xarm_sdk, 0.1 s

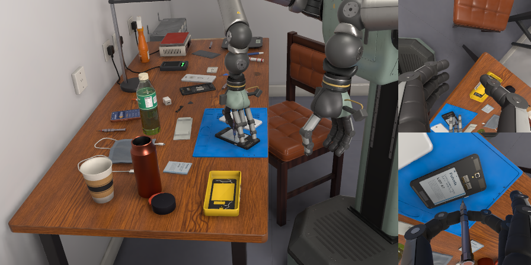R 479 -132 66, 9 1 -100, -7 100 0, 5, tips 0 -13 129, 23 81 144, 0 10 131, -23 81 144. L 472 291 217, 18 0 -98, 98 -2 18, 52, tips 0 36 145, 23 -34 146, 0 -34 146, -23 -34 146. Base. Camera 1056 971 770, -33 -80 -49, -90 42 -8
right.set_servo_cartesian([478.9, -132.2, 65.6, 179.9, 4.9, -175.9])
right.set_gripper_position(33)
right.move_thumb(0.0, -13.1, 129.1)
right.move_index(23.0, 81.0, 144.3)
right.move_middle(0.0, 9.6, 130.8)
right.move_ring(-23.0, 81.0, 144.3)
left.set_servo_cartesian([472.4, 291.3, 216.7, 169.5, -0.4, 89.2])
left.set_gripper_position(354)
left.move_thumb(0.0, 35.9, 145.2)
left.move_index(23.0, -34.2, 146.4)
left.move_middle(0.0, -34.3, 146.5)
left.move_ring(-23.0, -34.5, 146.2)
base.move(0.0, 0.0, 0.0)

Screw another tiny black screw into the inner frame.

right.set_servo_cartesian([476.7, -132.3, 65.1, 179.9, 5.1, -146.5])
right.set_gripper_position(0)
right.move_thumb(0.0, 8.2, 113.8)
right.move_index(23.0, 81.5, 143.9)
right.move_middle(0.0, -23.6, 98.3)
right.move_ring(-23.0, 81.5, 143.9)
left.set_servo_cartesian([472.1, 291.7, 216.0, 169.5, -0.4, 89.2])
left.set_gripper_position(353)
left.move_thumb(0.0, 36.0, 145.1)
left.move_index(23.0, -34.3, 146.3)
left.move_middle(0.0, -34.0, 146.6)
left.move_ring(-23.0, -34.3, 146.7)
base.move(0.1, 0.0, 0.0)
